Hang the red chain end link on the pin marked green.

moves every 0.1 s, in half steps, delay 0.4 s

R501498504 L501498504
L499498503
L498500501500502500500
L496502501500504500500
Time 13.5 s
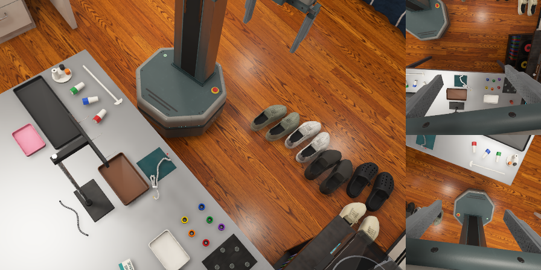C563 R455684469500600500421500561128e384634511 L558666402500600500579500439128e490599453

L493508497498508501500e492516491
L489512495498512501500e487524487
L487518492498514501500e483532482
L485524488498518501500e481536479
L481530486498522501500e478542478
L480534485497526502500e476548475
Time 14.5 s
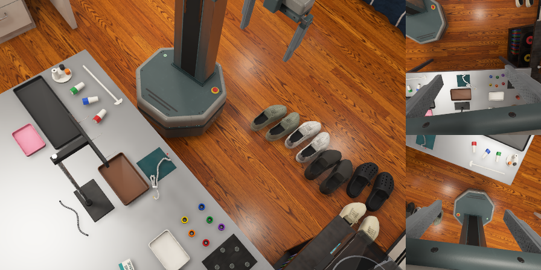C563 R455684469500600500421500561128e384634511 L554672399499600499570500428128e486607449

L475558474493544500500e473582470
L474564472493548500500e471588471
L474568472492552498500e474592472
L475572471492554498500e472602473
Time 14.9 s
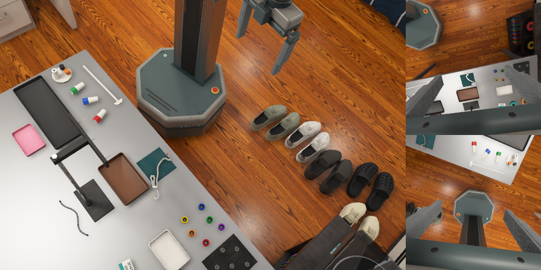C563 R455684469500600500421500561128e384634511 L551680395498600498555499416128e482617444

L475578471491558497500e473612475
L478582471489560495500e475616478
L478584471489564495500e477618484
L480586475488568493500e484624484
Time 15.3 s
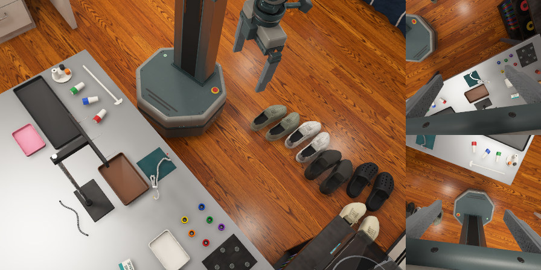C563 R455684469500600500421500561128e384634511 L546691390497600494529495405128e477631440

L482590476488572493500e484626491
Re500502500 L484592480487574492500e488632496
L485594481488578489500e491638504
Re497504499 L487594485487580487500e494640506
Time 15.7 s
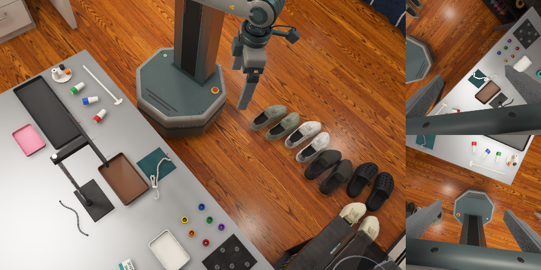C563 R455684469500600500421500561128e384634511 L543705384497599490495490401128e474650436

L488594489487582487500e500640514
L488598493487584485500e506642520
L488594493487588485500e510636525
L489592495488590482500e513632530
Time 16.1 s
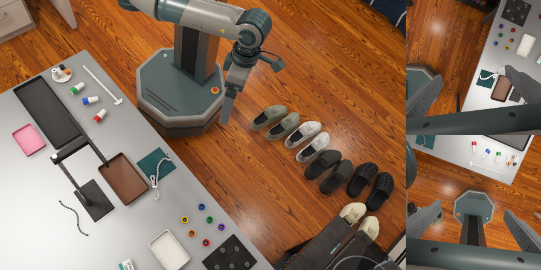C563 R455684469500600500421500561128e384633511 L540720380497599485453485413128e472672436

L489588498488592482500e518628534
L486582497488596479500e521622539
L481576493490598478500e524614539
L476572490490602475500e525602541
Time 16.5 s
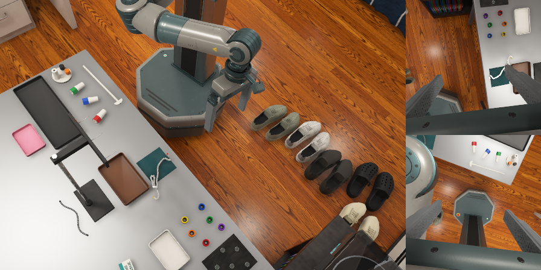C563 R455684469500600500421500561128e384634511 L538737378497598479416486447128e474695439

L468568488490602475500e525594541
L461564485492604474500
L454562485493604476500
L449562486495604475500
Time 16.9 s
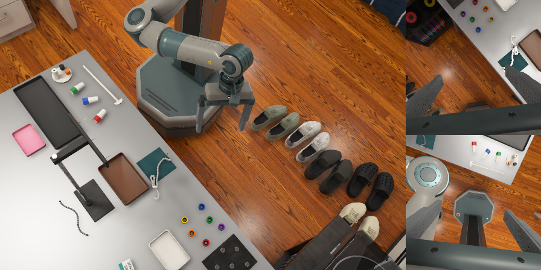C563 R455684469500600500421500561128e384634511 L536750377496597475400496500128e477714446

L444564489496602476500
L439564493499600477500
L437564496500598478500
L436566502501596480500
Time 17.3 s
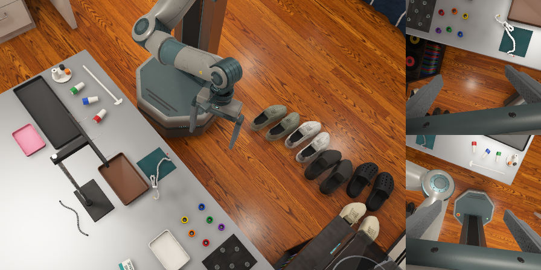C563 R455684469500600500421500561128e384634511 L529762374496597474418511556128e481728452

L438568508500592483500e521542534
L440568514502588484500e518538531
L441566520503584486500e517534529
L444564524504580488500e519534528
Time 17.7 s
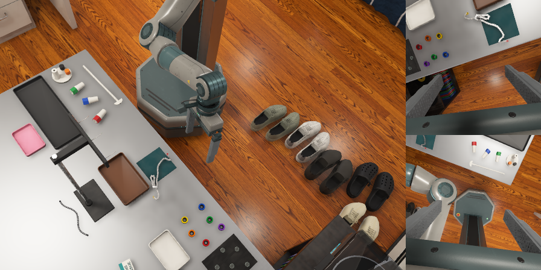C563 R455684469500600500421500561128e384634511 L519773372495597477465520591128e486737459

L449564527503574491500e519530528
R499498503 L451562528504568492500
L455558530504564495500
L461554531504558495500
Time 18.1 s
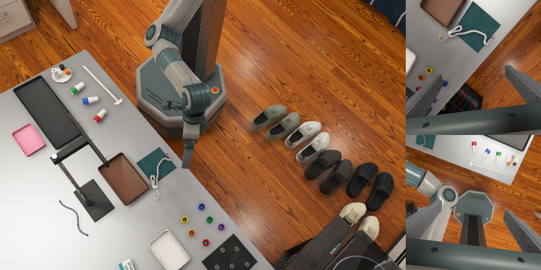C563 R455684469500600500421500561128e384634511 L509784374494598482516519597128e489744464

L466548532504552495500
L470544530505546497500
L474540530503540498500
L478534525503534498500e505510511
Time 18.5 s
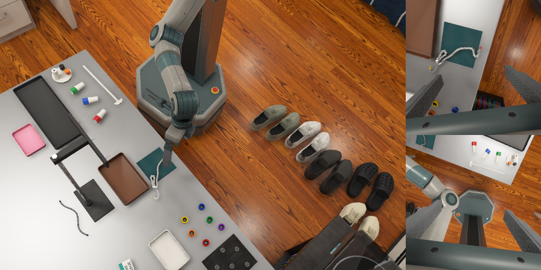C563 R455684469500600500421500561128e384634511 L501795378492599487553515583128e492749469

L483528521502528499500
L486520519502522499500
L491514516502516499500
L492506510502510499500
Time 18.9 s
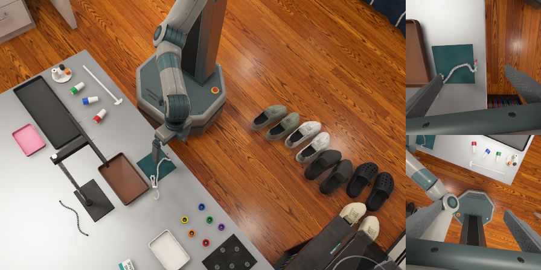C563 R455684469500600500421500561128e384634511 L496803382492599492574512567128e494752472

L497502507
hold
hold
hold
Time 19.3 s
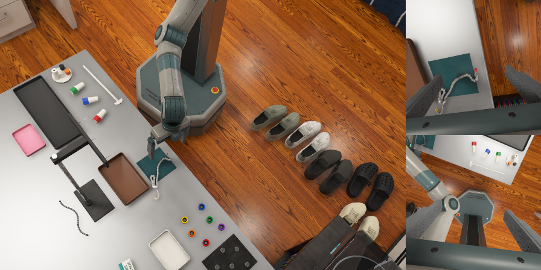C563 R455684469500600500421500561128e384634511 L494806385492599494581510557128e495753473

hold
L499496503
L501494504
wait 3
L501510502498502501460
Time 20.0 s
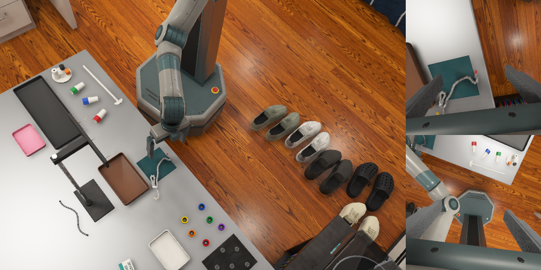C563 R455684469500600500421500561128e384634511 L494807385492600494582510556128e495753474

L501520502498502501460
L502534503501500502460
L502538503501500502460
L501536502500500500460
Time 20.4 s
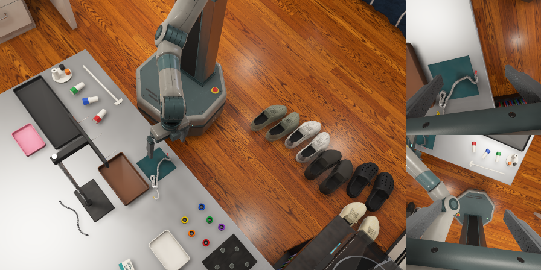C563 R455684469500600500421500561128e384634511 L494806386492600494582510556127e495753474

L501528502498500501462
L499520503
L499516503
L499512503
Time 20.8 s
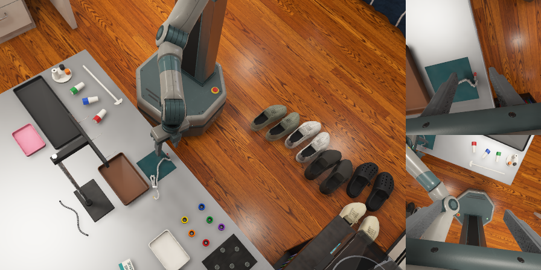C563 R455684469500600500421500561128e384634511 L494812386491599495582510556040e496754474

L501510502
hold
hold
L499500503500500500495
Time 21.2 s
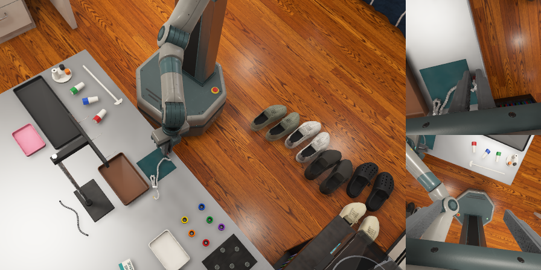C563 R455684469500600500421500561128e384634511 L494816386491599494582511556011e497755475

hold
hold
hold
L499500503500500500497
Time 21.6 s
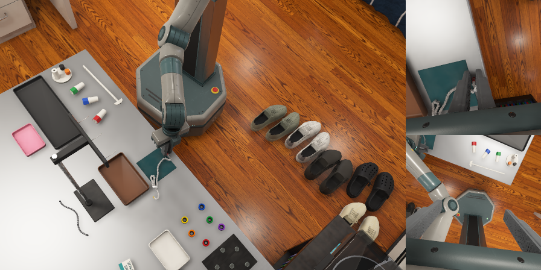C563 R455684469500600500421500561128e384634511 L494817386490599494582511556012e497755475

L499498503502492499500
L498496504503480498500
L493494504503468498508
L488492503503458498500
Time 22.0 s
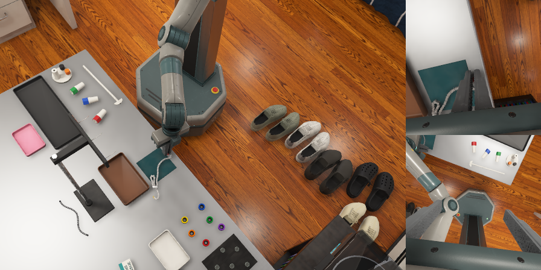C563 R455684469500600500421500561128e384634511 L494817386491599494582511556005e497755475

L482492502505454497500
L478492500505452497500
L476492497505452497500
L469494494503452498500
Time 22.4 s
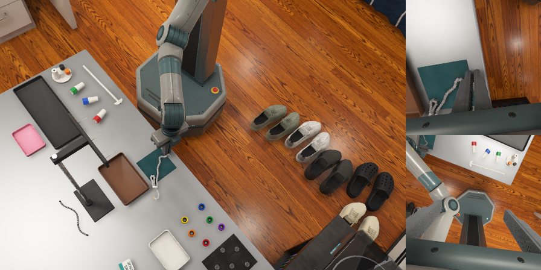C563 R455684469500600500421500561128e384634511 L493817386492600494575510565005e494753475

L468498495505450497500
L474498493503458498500
L483496497502474499500
hold
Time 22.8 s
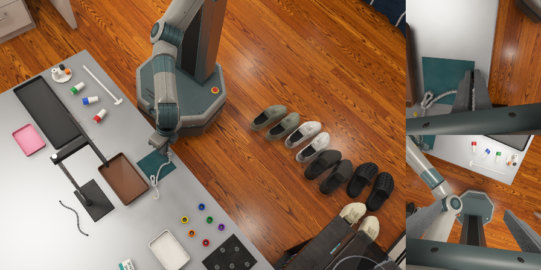C563 R455684469500600500421500561128e384634511 L490816385495600496555506584002e489749473

L498496501500496500500
hold
hold
hold
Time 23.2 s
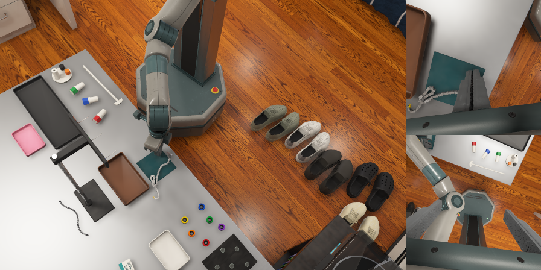C563 R455684469500600500421500561128e384634511 L486816384497600497536504593002e486746472

hold
hold
hold
hold
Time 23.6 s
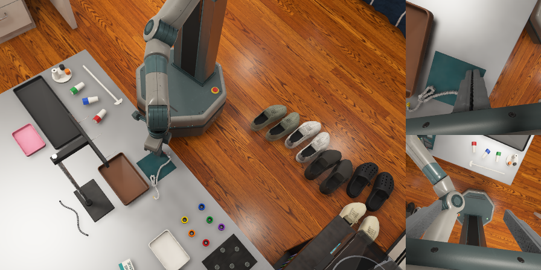C563 R455684469500600500421500561128e384634511 L486816384497600497534504594002e486746472

hold
hold
hold
hold
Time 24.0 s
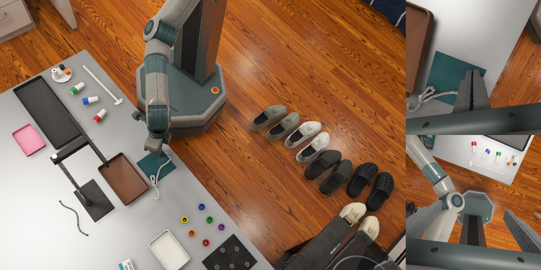C563 R455684469500600500421500561128e384634511 L486816384497600497535504594002e486746472

hold
hold
hold
hold
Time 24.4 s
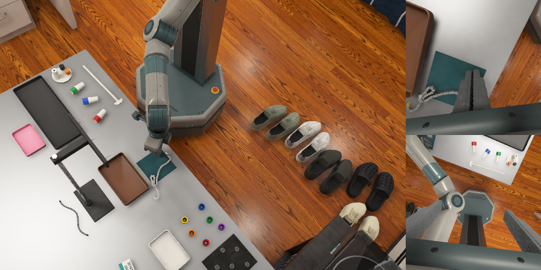C563 R455684469500600500421500561128e384634511 L486816384497600497535504594002e486746472

hold
hold
hold
hold
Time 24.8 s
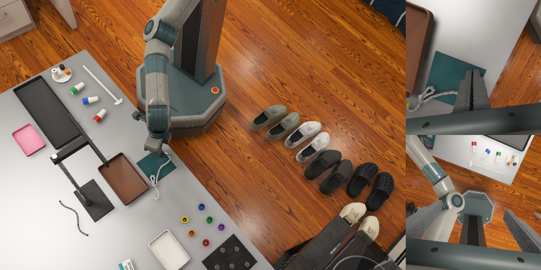C563 R455684469500600500421500561128e384634511 L486816384497600497535504594002e486746472

hold
L502488503502504499500
L506478506502506499533
L516470506502512496500
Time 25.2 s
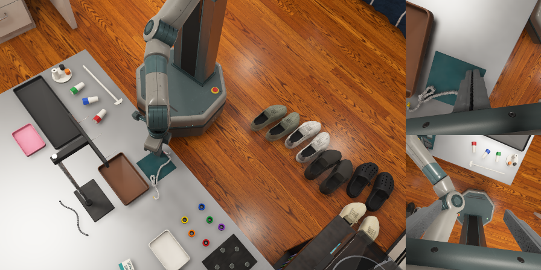C563 R455684469500600500421500561128e384634511 L486816384497600497535504594002e486746472

L524472510504514495500
L527480511504512495500
L526488509503510498500
L517494508502506499500
hold
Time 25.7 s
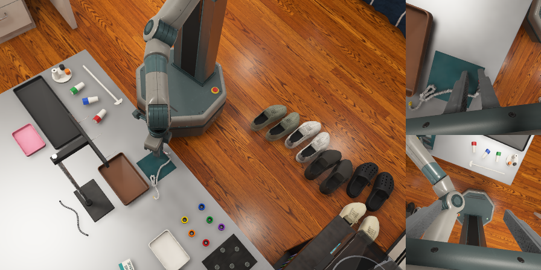C563 R455684469500600500421500561128e384634511 L487813385498600498539502592035e486746471

hold
hold
hold
Le513506494
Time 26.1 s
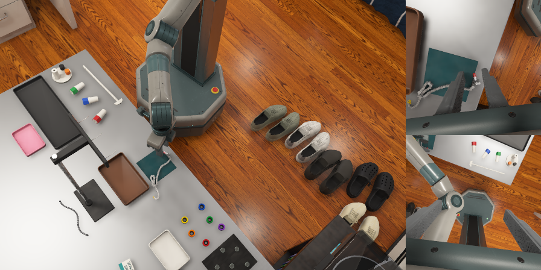C563 R455684469500600500421500561128e384634511 L491811386500600500544500590035e487747471

Le524514493
L501498502e534520494
L501502502497496502479
L501510502489490505500
L501518502483486507500
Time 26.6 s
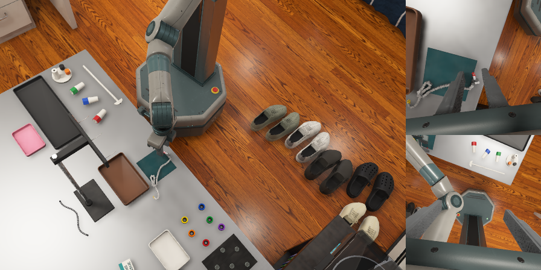C563 R455684469500600500421500561128e384634511 L491811386500600500544500590035e488748471

L498518501481486508500
L500516500485490506500
L500516500
L501514502
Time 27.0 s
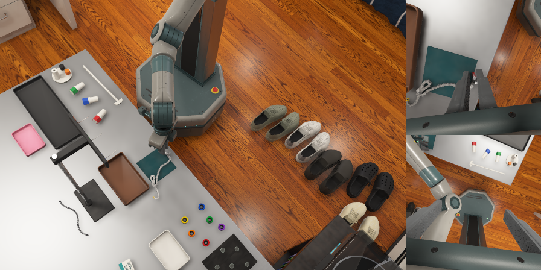C563 R455684469500600500421500561128e384634511 L491813386498600495540505592014e491751474

L501512502
L501508502
hold
L501500502500500500492
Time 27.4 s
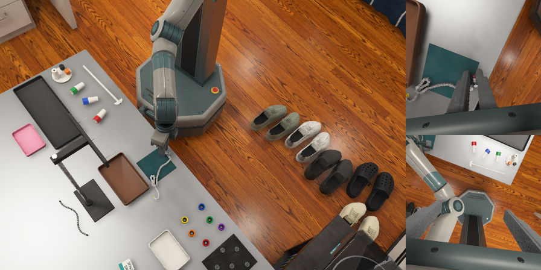C563 R455684469500600500421500561128e384634511 L491816385496599489536512593014e491753478

hold
hold
hold
L501500502500498500497
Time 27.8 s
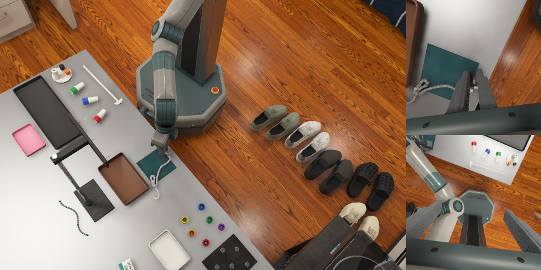C563 R455684469500600500421500561128e384634511 L491817386496599489536512593005e491753478

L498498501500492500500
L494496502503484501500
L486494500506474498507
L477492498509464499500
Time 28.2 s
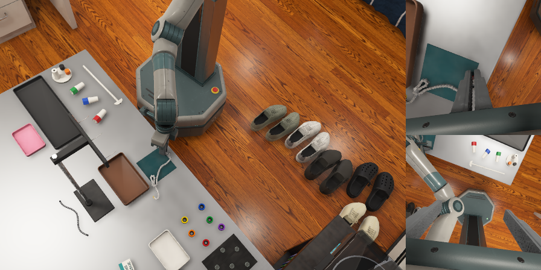C563 R455684469500600500421500561128e384634511 L491817386496599489535511593005e491753478

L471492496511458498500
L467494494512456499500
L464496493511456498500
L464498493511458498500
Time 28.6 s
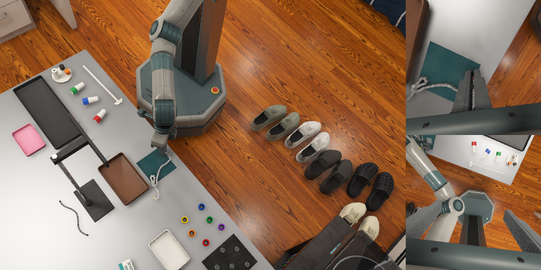C563 R455684469500600500421500561128e384634511 L489816385498600492523509597005e489751476

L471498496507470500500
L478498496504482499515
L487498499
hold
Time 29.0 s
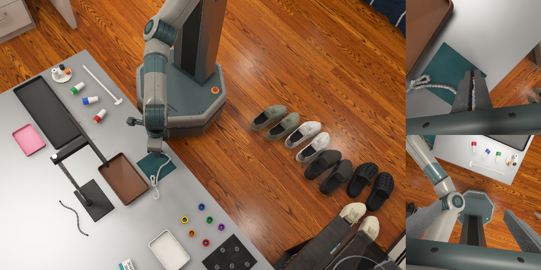C563 R455684469500600500421500561128e384634511 L483816384500600498498502600005e485745471

hold
L501498502
L507498503
L515498504
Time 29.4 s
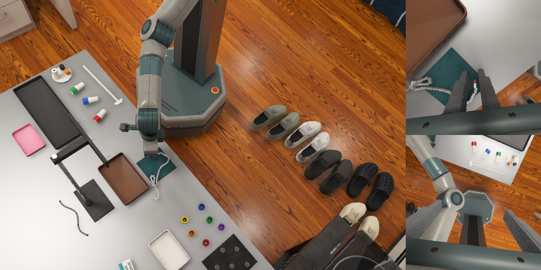C563 R455684469500600500421500561128e384634511 L480816383501600500490500600020e483742468

L525498505
L529498504
L527498504
L519498504
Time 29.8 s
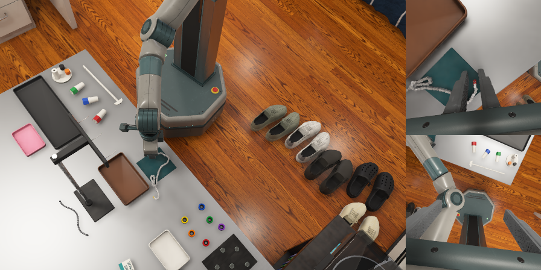C563 R455684469500600500421500561128e384634511 L481816383501600500490500600020e484743468

hold
hold
hold
hold
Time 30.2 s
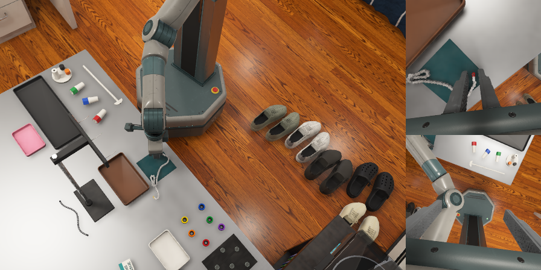C563 R455684469500600500421500561128e384634511 L485816384500600500491500600020e485744469

hold
hold
hold
hold
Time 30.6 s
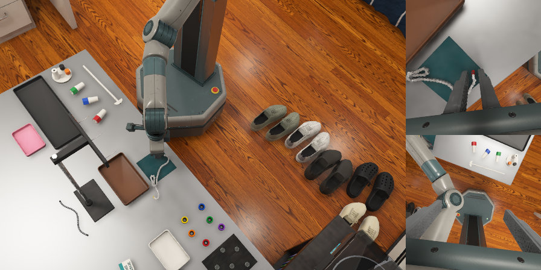C563 R455684469500600500421500561128e384634511 L486816384500600500490500600020e485744469

hold
hold
hold
hold
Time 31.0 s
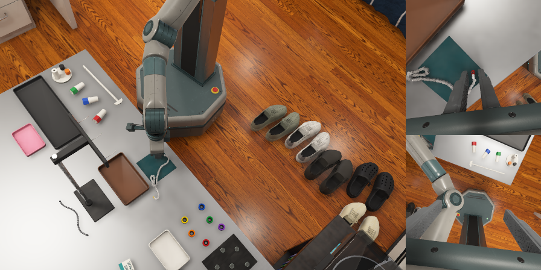C563 R455684469500600500421500561128e384634511 L486816384501600500490500600020e485744469

hold
hold
hold
hold
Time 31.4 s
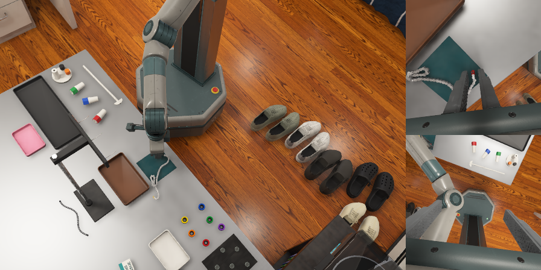C563 R455684469500600500421500561128e384634511 L486816384501600500490500600020e485744469

hold
hold
hold
hold
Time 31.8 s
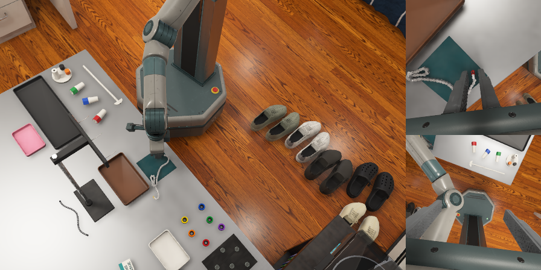C563 R455684469500600500421500561128e384634511 L486816384501600500490500600020e485744469

hold
hold
hold
hold
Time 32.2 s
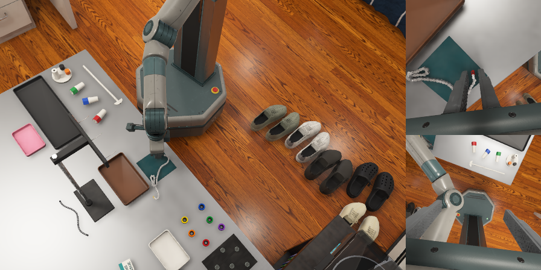C563 R455684469500600500421500561128e384634511 L486816384501600500490500600020e485744469

hold
hold
hold
hold
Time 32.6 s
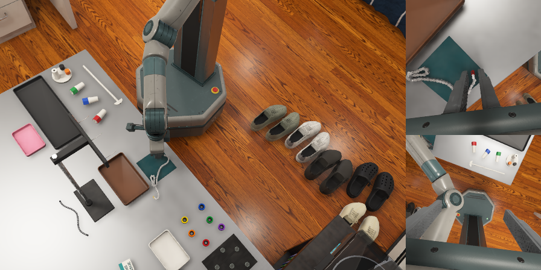C563 R455684469500600500421500561128e384634511 L486816384501600500490500600020e485744469

hold
hold
hold
hold
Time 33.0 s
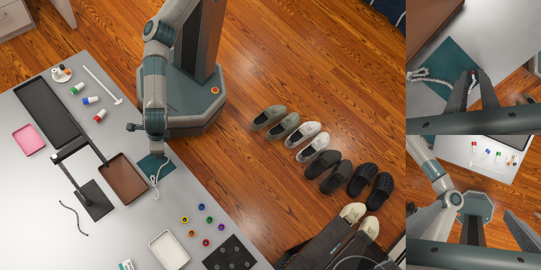C563 R455684469500600500421500561128e384634511 L486816384501600500490500600020e485744469

hold
hold
hold
hold
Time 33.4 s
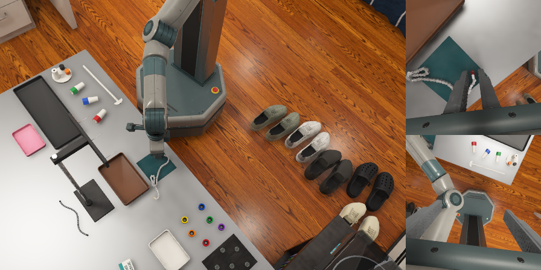C563 R455684469500600500421500561128e384634511 L486816384501600500490500600020e485744469

hold
hold
hold
hold
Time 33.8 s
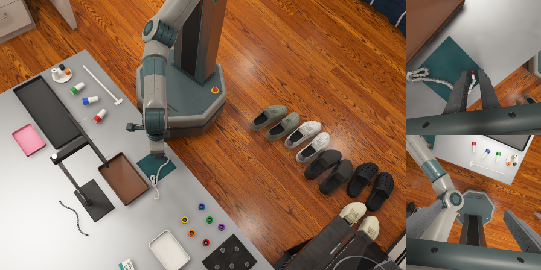C563 R455684469500600500421500561128e384634511 L486816384501600500490500600020e485744469

hold
hold
hold
hold
